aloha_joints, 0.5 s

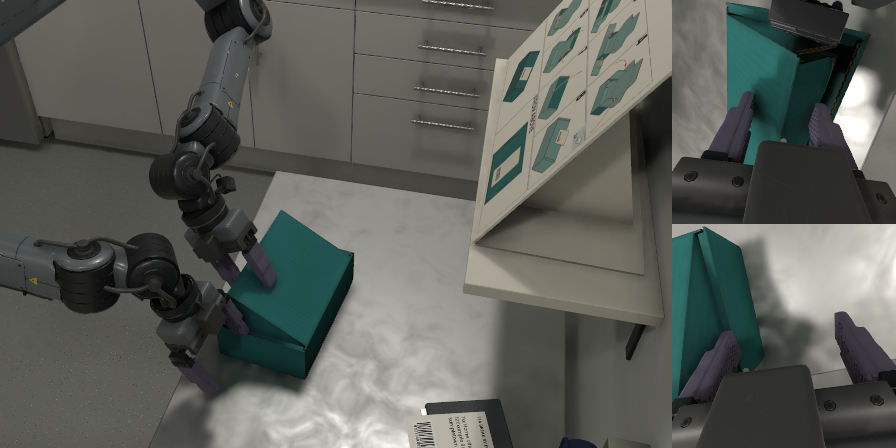R joints -14 12 -8 105 -29 -64 43, 404 -187 80, 36 13 -93, -1 -99 -14, 94. L joints 32 12 -81 93 -24 -80 15, 396 -60 117, 50 -1 -86, -86 0 -50, 55. Torso joints 580. Base. Camera 796 -780 990, -25 69 -68, 94 35 1
[0.566, 0.213, -1.422, 1.621, -0.411, -1.394, 0.256, 0.59, -0.243, 0.201, -0.138, 1.835, -0.506, -1.121, 0.753, 1.00, 0.580, 0.000, 0.000, 0.000]

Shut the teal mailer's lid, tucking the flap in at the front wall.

[0.320, 0.105, -1.027, 1.535, -0.641, -1.431, 0.091, 0.58, -0.242, 0.224, -0.173, 1.829, -0.468, -1.131, 0.745, 1.00, 0.580, 0.000, 0.000, 0.000]
